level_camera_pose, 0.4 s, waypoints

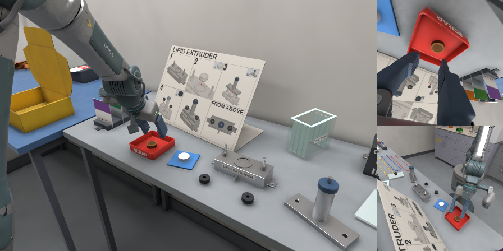R -149 407 739, 8 85 52, -94 -11 32, 46. Camera 473, -2 47 88, 100 4 0
R463602435508585552406489532046

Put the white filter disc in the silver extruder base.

R486601419515587547413489548046
